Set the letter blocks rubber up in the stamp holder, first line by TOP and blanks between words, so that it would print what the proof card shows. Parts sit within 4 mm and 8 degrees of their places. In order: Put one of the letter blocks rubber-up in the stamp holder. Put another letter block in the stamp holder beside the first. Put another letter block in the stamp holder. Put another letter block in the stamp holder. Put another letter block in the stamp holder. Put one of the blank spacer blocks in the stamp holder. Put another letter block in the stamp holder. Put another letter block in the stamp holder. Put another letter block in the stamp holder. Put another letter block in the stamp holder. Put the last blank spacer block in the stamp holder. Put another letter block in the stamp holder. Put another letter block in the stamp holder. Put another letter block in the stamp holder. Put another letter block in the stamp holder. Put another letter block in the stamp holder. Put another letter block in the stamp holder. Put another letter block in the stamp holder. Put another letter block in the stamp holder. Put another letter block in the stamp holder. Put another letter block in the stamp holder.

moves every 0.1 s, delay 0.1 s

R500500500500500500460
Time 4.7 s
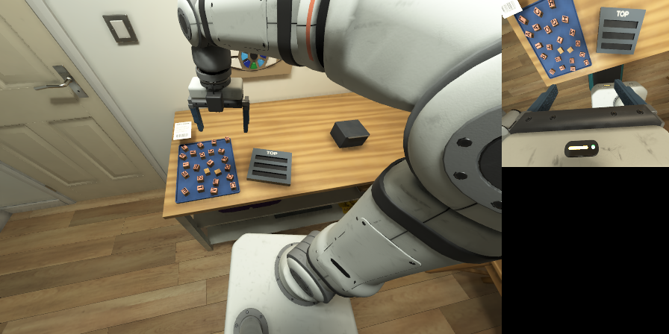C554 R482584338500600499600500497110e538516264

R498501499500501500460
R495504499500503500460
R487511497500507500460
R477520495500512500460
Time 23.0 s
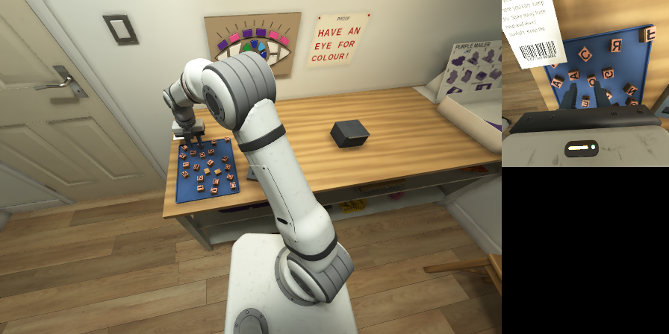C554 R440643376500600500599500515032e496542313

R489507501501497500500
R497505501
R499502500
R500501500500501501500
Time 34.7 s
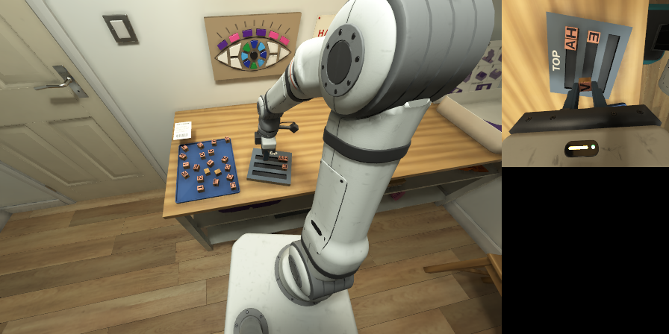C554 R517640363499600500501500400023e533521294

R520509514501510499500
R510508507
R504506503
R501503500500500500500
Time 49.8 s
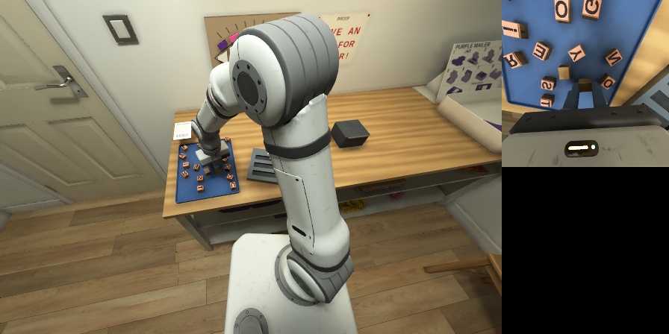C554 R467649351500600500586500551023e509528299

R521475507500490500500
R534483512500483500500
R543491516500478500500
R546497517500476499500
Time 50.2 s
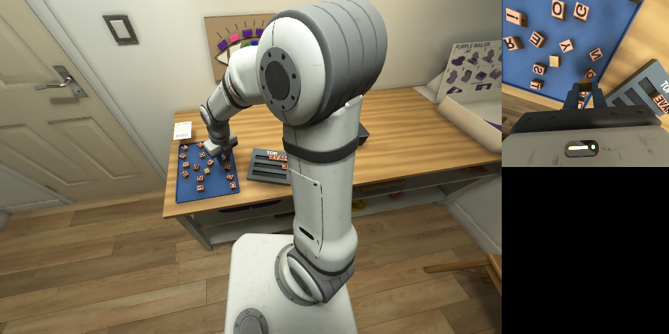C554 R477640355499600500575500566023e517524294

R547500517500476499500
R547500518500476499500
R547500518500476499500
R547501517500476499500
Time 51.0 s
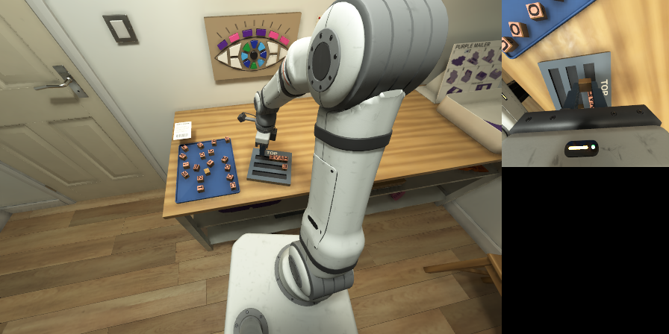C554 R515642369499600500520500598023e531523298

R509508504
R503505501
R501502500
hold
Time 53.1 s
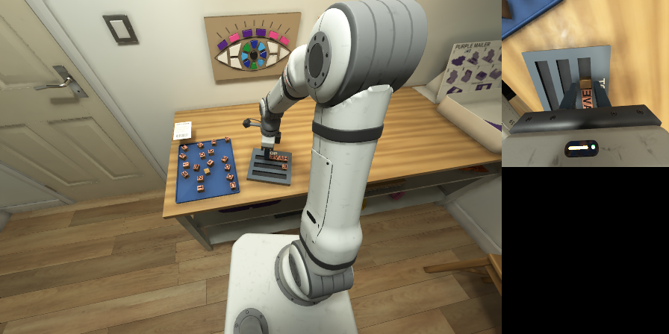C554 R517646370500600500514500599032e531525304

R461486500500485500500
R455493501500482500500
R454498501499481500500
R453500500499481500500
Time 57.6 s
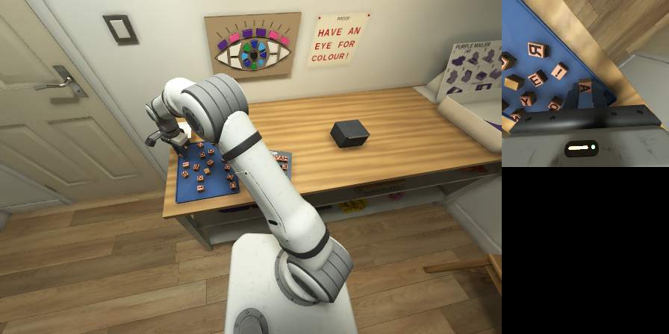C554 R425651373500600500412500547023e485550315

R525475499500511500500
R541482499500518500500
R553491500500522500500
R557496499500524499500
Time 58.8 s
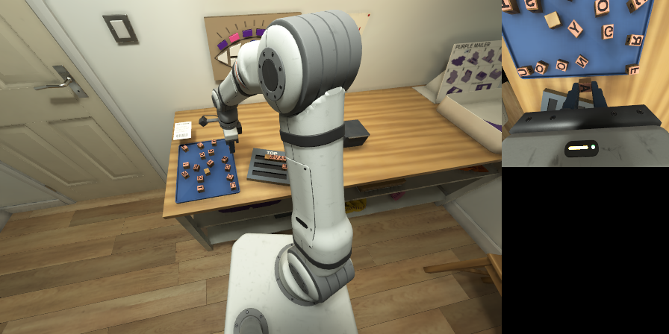C554 R484640371500600500481500598023e518527304

R555503499500521499500
R550506499500517499500
R537508499499511499500
R524508500500506500500
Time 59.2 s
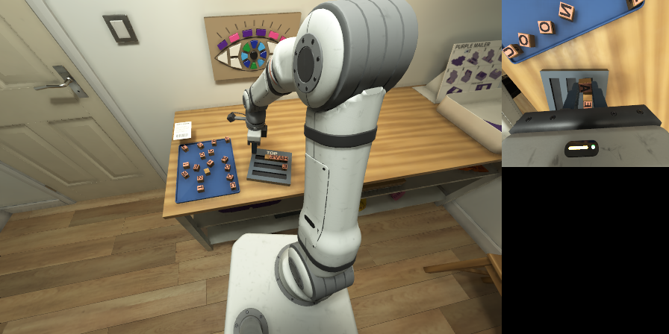C554 R507641371500600500511500599023e528525301

R512507500500503500500
R504505500
R500503500
hold
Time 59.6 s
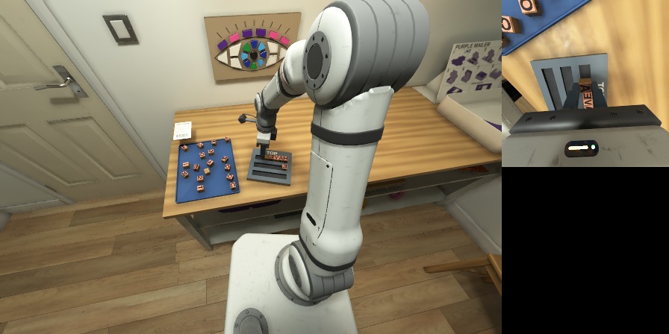C554 R514644371500600500518500598023e530525302

hold
hold
R500507500500499500500
R500513501
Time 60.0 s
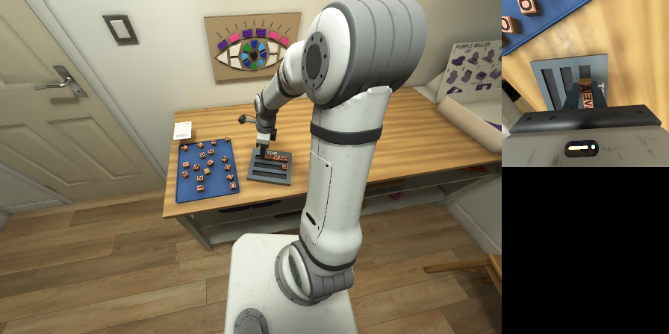C554 R514645371500600500517500598023e530525302

R500515501500499500500
R500512500
R500510499
R500508500500500500510
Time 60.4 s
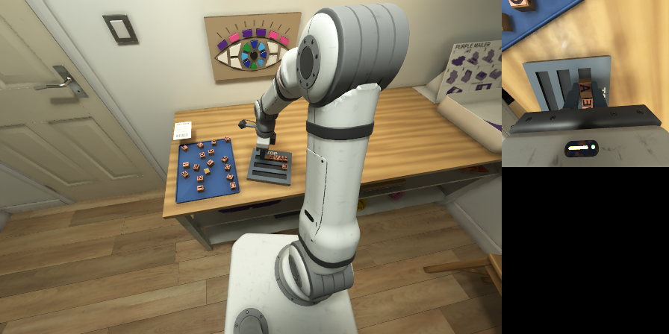C554 R514651371500600500516500599023e529527306

R500505500500500500509
hold
hold
hold
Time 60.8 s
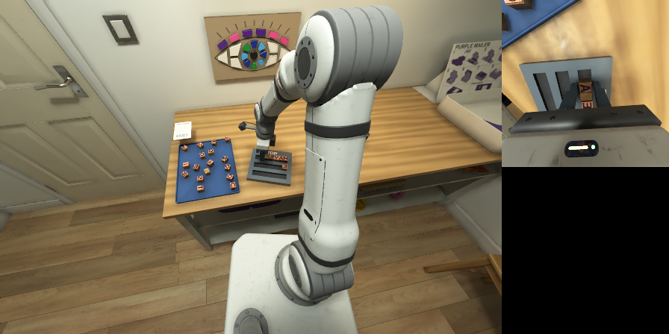C554 R514652371500600500516500599032e529527307

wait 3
R500494500
R499487500
R493480500500502500500
R484476499500504500500
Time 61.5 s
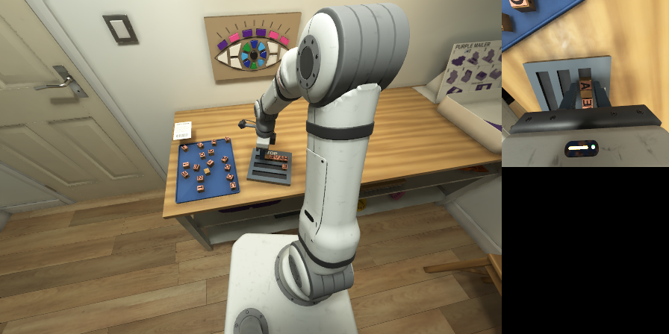C554 R513649371500600500516500599032e529527306

R468479497500507500500
R453485496500510500500
R445493497500512500500
R444499497500513500500
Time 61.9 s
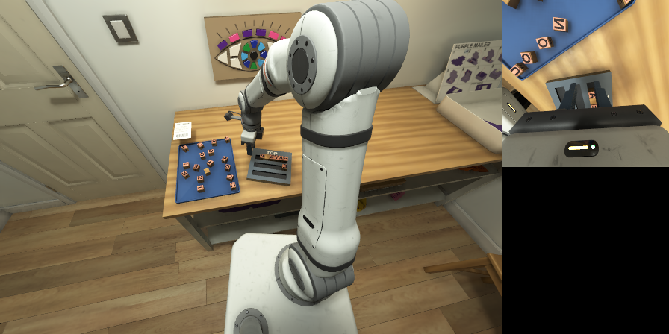C554 R498641370500600500528500596032e526525301

R446503496500512500500
R450506496500509501500
R462508497500506501500
R476509498
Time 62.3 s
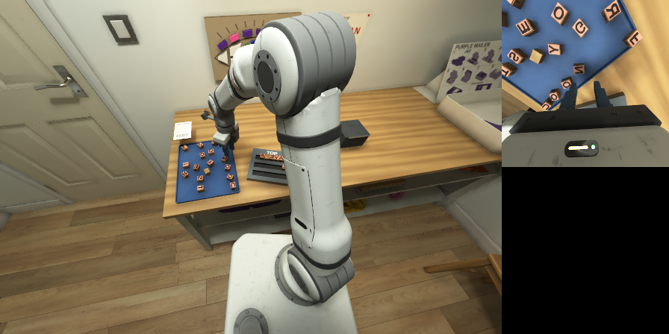C554 R476643369500600500542500591032e516528304

R489508499
R496505500
hold
R500501500
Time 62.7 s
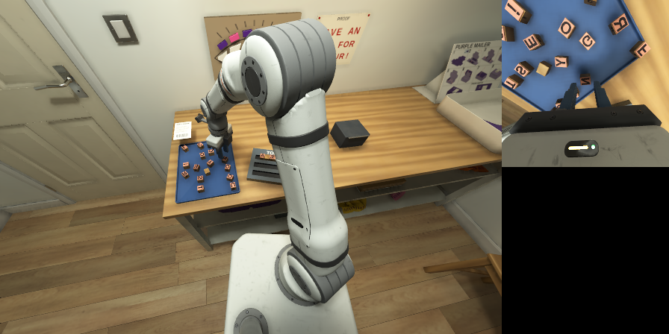C554 R472645368500600500544500590032e512530306

hold
hold
R501509499
R502517499
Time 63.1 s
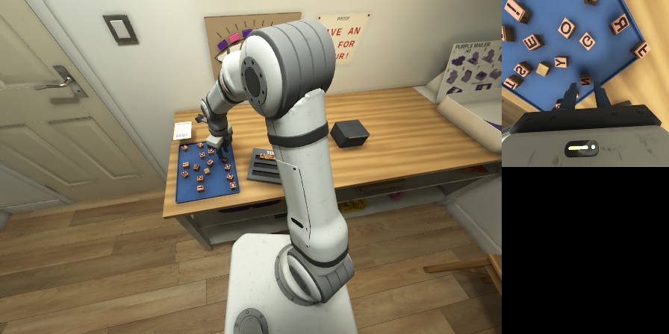C554 R472646368500600500544500590032e512530306

R501520500
R501516500
R500509499
hold
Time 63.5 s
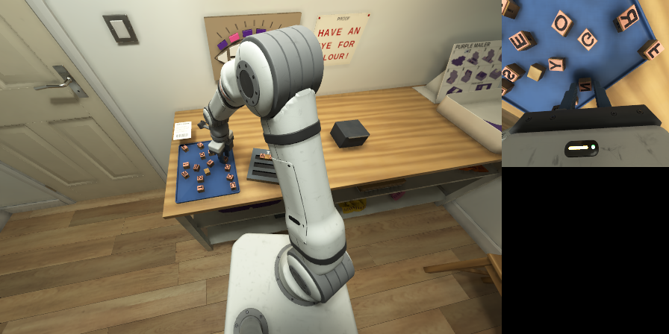C554 R472653368500600500544500590032e510533309

R500500500
R500500500500500500468
hold
hold
hold
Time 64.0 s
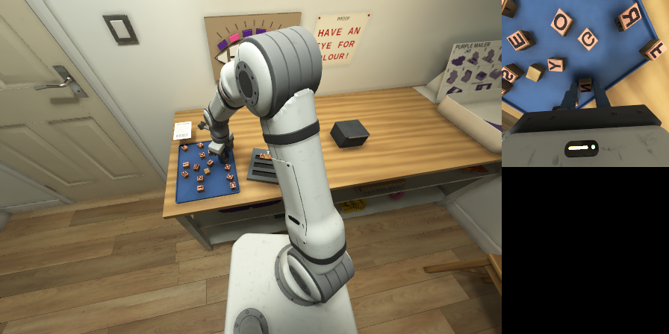C554 R472654368500600500544500590026e510533309

hold
hold
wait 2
R500492500
R501484500
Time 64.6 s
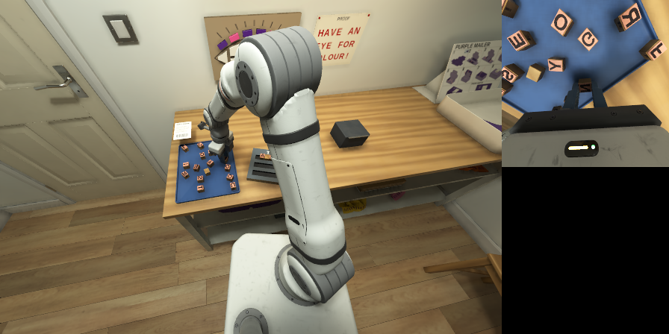C554 R472654368500600500544500590023e510533309

R504475500
R509472501500498500500
R523475503500494500500
R538482504500490500500
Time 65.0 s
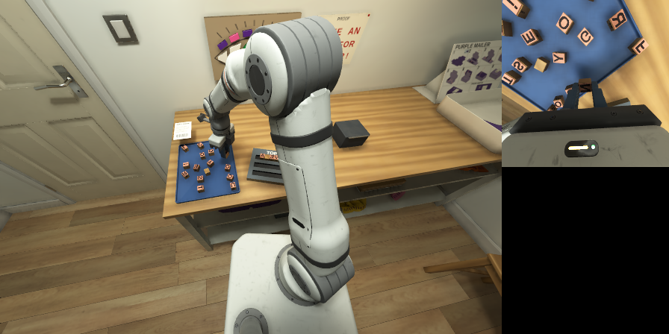C554 R475643368500600500542500591023e513530305

R548491505500488500500
R552498506500487499500
R550503506500488499500
R546506505500490499500
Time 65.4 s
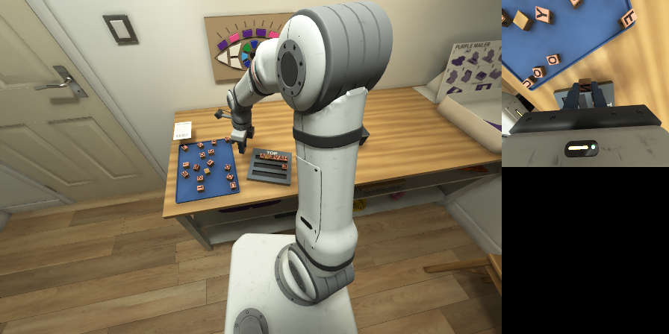C554 R495640371500600500525500597023e522526302

R535507503500494499500
R523509502500497499500
R510508502
R504505501
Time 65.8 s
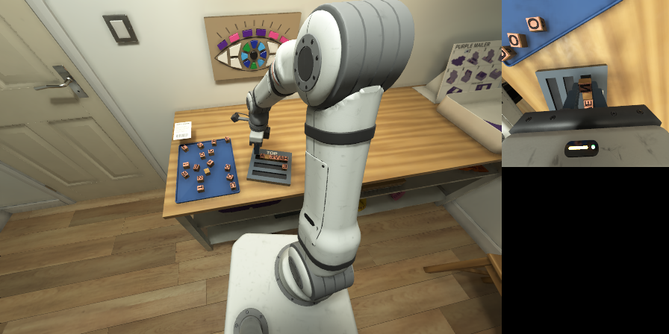C554 R508644372500600500517500599023e528525303

R500502500
hold
hold
hold
R500507499
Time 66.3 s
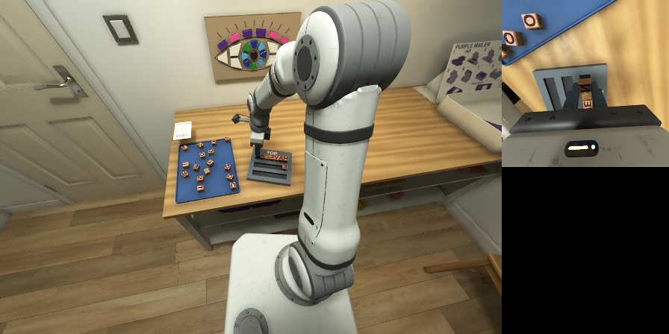C554 R508645372500600500517500599023e528526304

R500514499
R501516500
R501513500
R501510500
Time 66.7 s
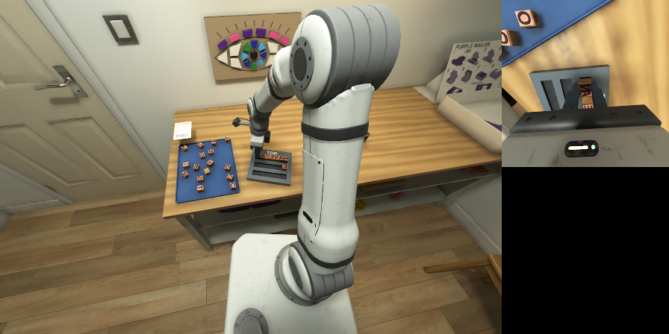C554 R509649372500600500517500599023e527527306

R500508500500500500510
R500506501500500500509
hold
hold
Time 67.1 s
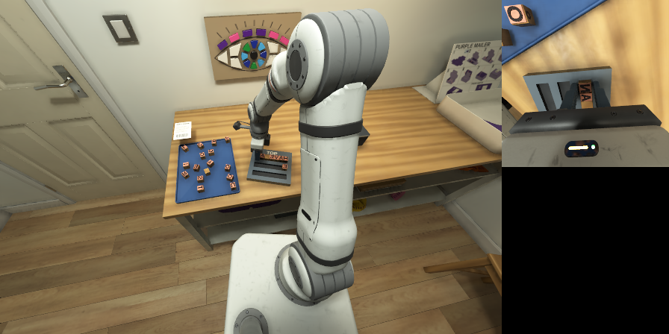C554 R509653372500600500517500598033e526528309

hold
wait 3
R500494499
R499487499
R493479499500502500500
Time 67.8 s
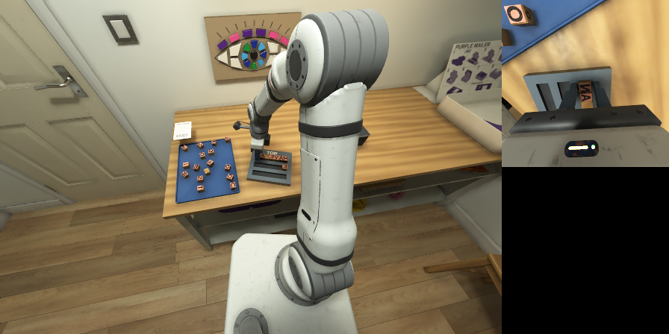C554 R509652372500600500517500598032e527528308

R484477497500504500500
R469480495500508500500
R456486492500512500497
R448492491500514500500
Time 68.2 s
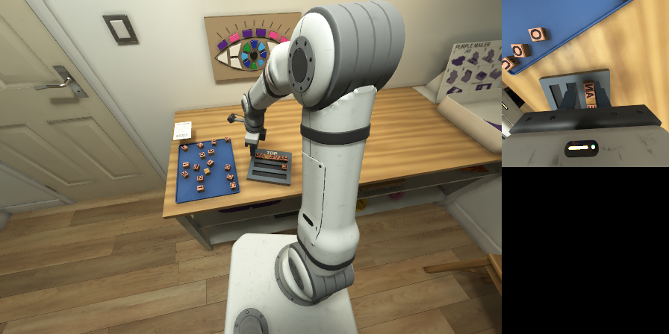C554 R502643371500600500523500597032e525526303

R446497490500514501500
R445500490500514501500
R446502490500514501500
R448503490500512501500
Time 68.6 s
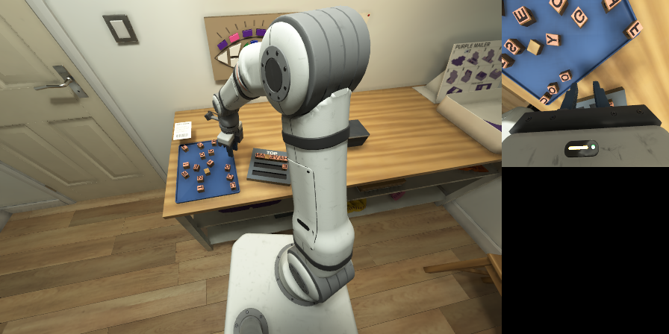C554 R479641367501600500543500590029e516527302

R453505491500510501500
R465507494500507501500
R477508496
R489507498
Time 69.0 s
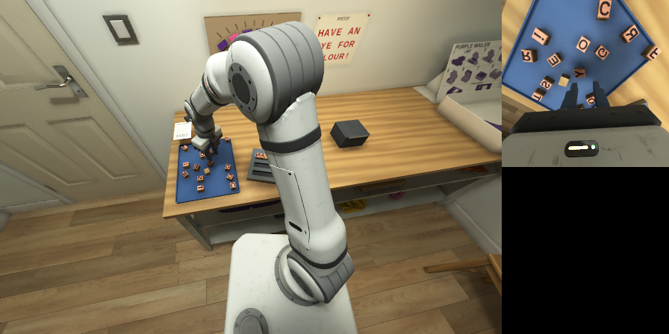C554 R460643363501600500556500583029e507531304

R496505499
hold
hold
hold
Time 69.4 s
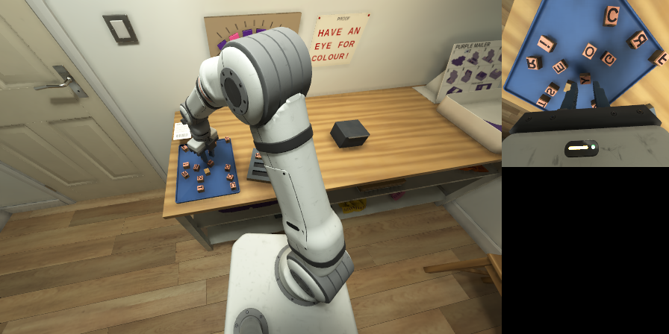C554 R457646363500600500556500583029e505532304

R501505500500501500500
R502510499
R501514499
R500514499
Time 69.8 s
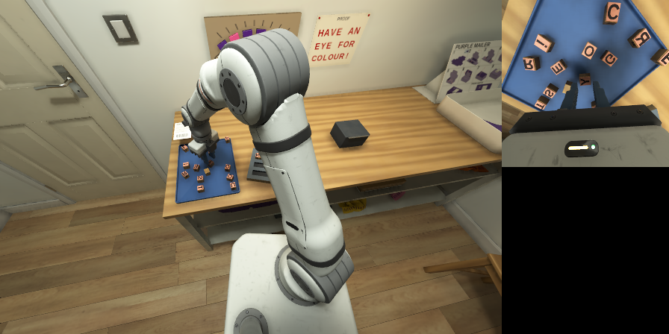C554 R458648362500600500557500582029e505533305

R500512499
R500509500
R500505500
R500502500
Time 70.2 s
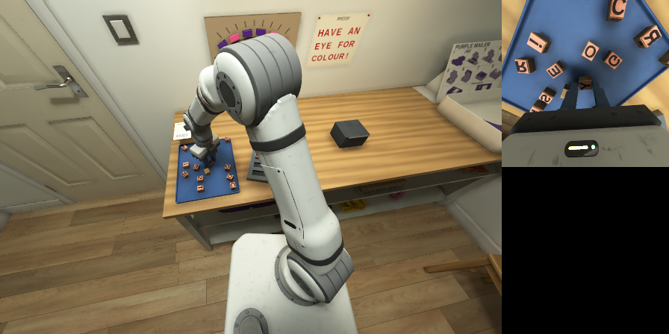C554 R458653362500600500557500582029e503534307

hold
R500500500500500500471
hold
hold
hold
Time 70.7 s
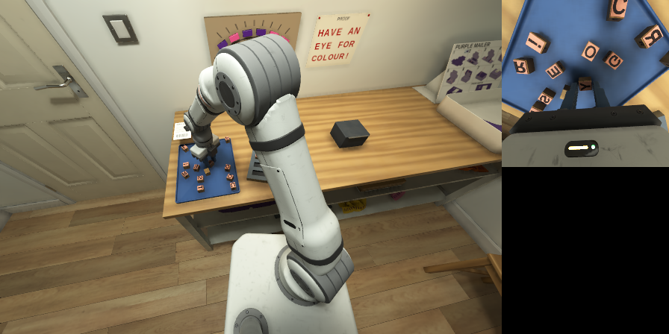C554 R458654362500600500557500582026e503535307

hold
hold
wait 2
R500492500
R501484500
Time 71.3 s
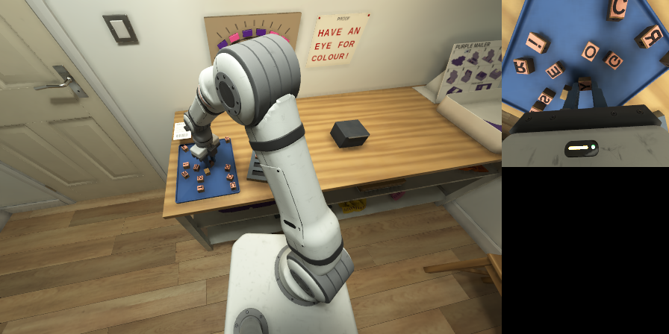C554 R458653362500600500557500582023e503535307

R503475500500502500500
R506472500500507500500
R515475499500517500500
R524482498500526500500
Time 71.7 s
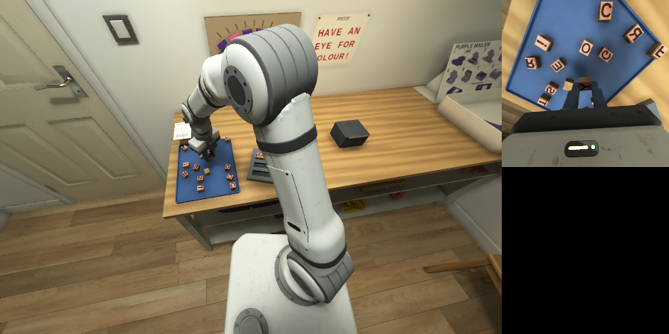C554 R459643362500600500563500578023e506531304

R530491498500533500500
R533497497500536500500
R534500497500537500500
R534500498500537500500
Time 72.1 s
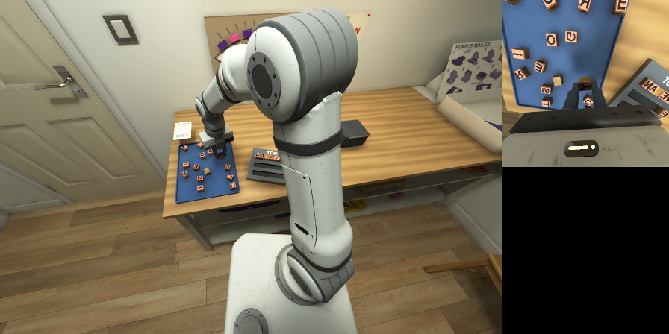C554 R472640361500600500592500539023e514527299

R533500498500538500500
R533499498500538500500
R534500497500537500500
R534500498500537500500
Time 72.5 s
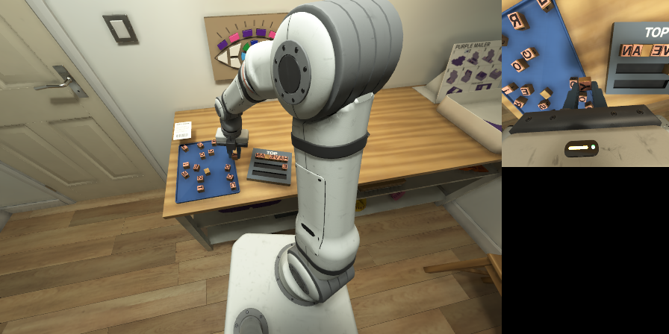C554 R486640360499600500599501485023e521524296

R534500498499537500500
R533499498499538499500
R533500497500538499500
R533500497500537500500
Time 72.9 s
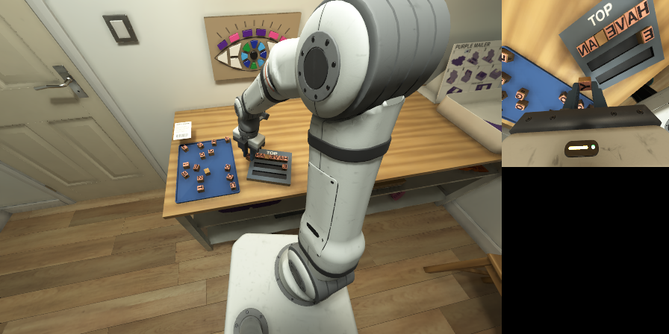C554 R500640359500600500576500435023e527522293

R534500497500537500500
R534500498500537500500
R534500498500537499500
R534500498500536499500
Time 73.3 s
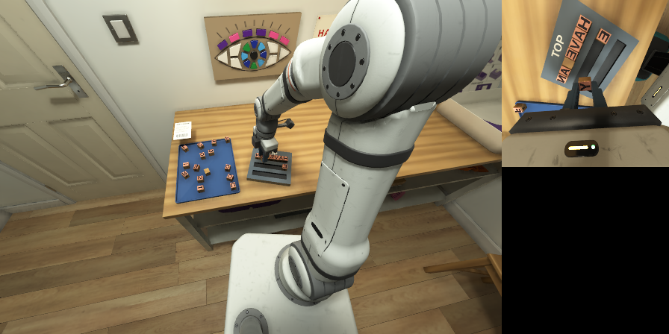C554 R515640358499600500531500405023e532520290

R532503498500532499500
R528506498500527500500
R521508498500518500500
R514509499501509500500
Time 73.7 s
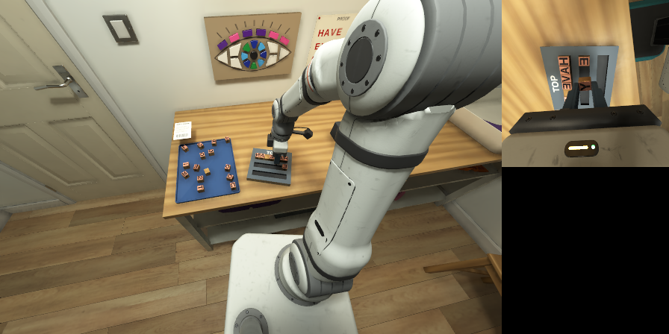C554 R528642357499600499487499401023e536520290

R507508500
R503506500500501499500
hold
hold
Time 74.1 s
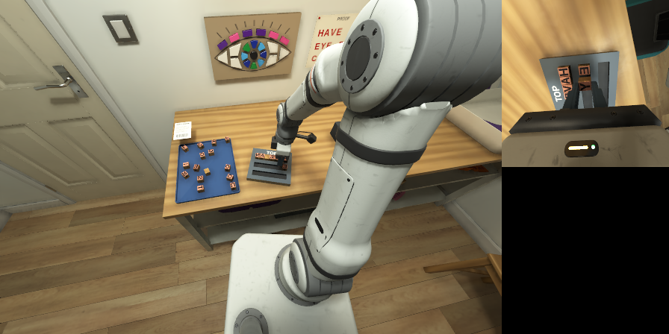C554 R530645357500600500482500402023e537520291

hold
R500507500
R499513500
R500515500
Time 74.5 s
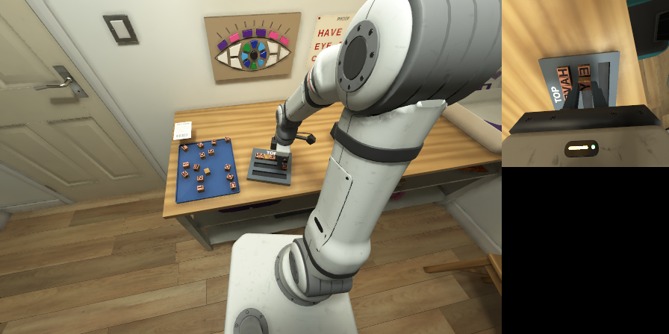C554 R530647357500600500482500402023e537521292

R501512500
R502510500
R501508500500500500510
R500505499500500500509
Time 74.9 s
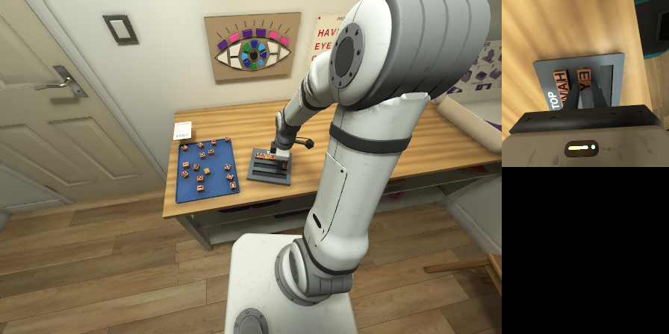C554 R531651357500600500482500402023e536522297

hold
R500500500
hold
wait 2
R500494500
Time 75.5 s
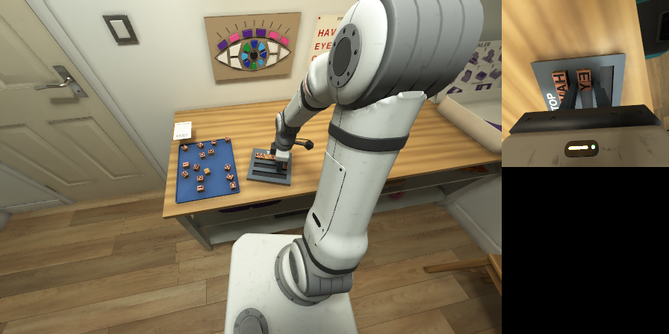C554 R531652357500600500482500402032e536523298

R499487500
R493480500
R484476499
R469479500500499500500
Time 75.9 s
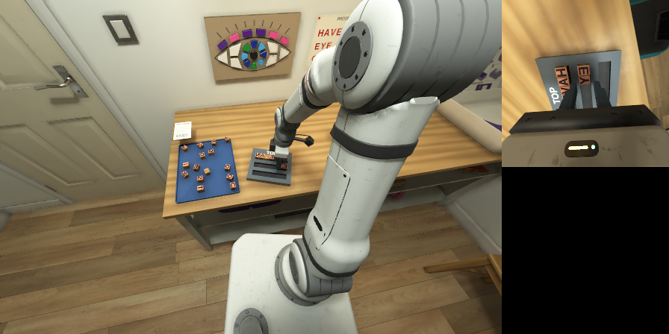C554 R529646357500600500482500402032e536521294

R455485500
R447493500500499500500
R444498500500499501500
R444500499500499501500
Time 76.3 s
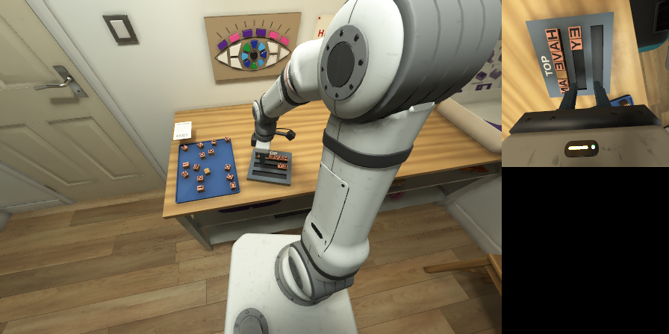C554 R510641357501600500484500401032e531520290

R444501499
R444500500500499501500
R444500500
R444500500500499501500
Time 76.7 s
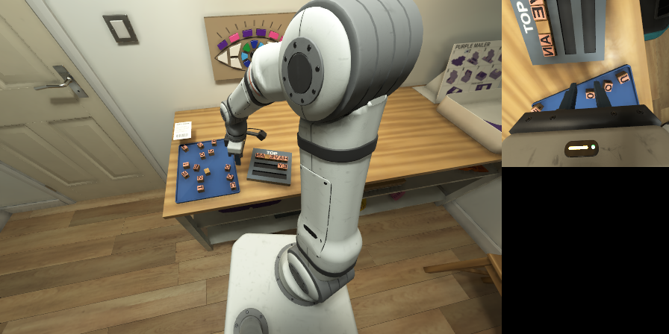C554 R486641357500600500485500401032e523523294

R444500499
R444501500500499500500
R445501500
R447503500500499501500
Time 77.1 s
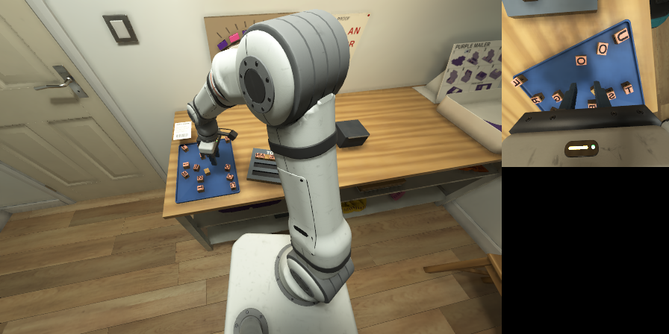C554 R463641357501600500486500401032e511527298

R452506499
R464508500500499501500
R477509500
R489507500
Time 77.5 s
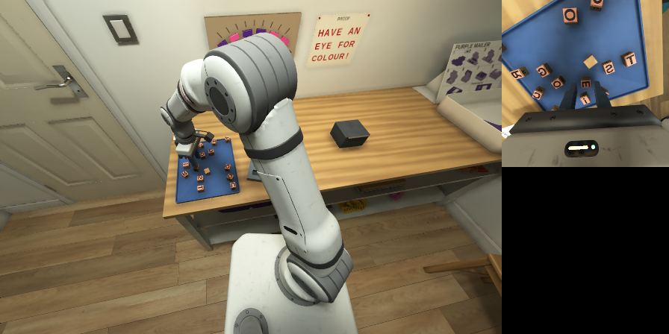C554 R445644357501600500488500401032e501533302

R496504500
R500502500
R501501500
hold
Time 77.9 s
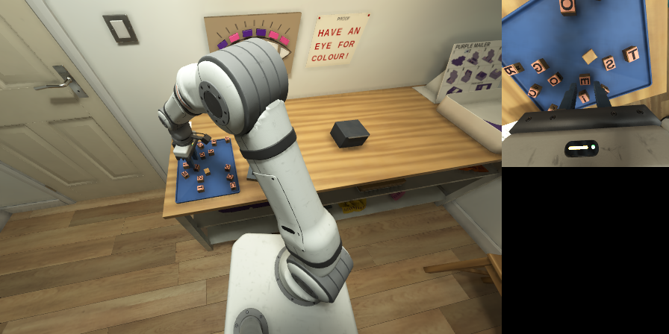C554 R443645357500600500488500401032e498535303

hold
R499505500
R497510501
R497514501
R499514501
